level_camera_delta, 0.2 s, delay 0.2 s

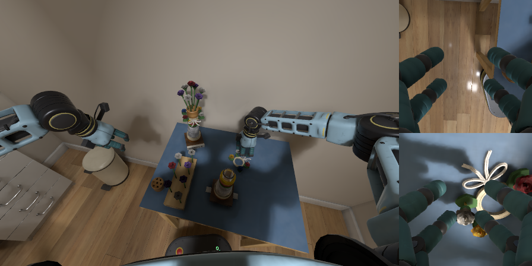R 209 606 382, 0 100 0, 3 0 -100, 36, tips 19 -26 131, 19 26 131, -19 18 133, -19 -18 133. L -296 428 302, 6 95 30, 98 0 -19, 41, tips 19 29 132, 19 -29 131, -19 -28 131, -19 28 131. Base. Camera 650, 0 78 63, 100 0 0

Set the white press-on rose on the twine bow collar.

R502507499500500500499t500501499i500500500m500491498r500509498 L500500500500500500499t500500500i500501500m500500500r500500500 B500500500
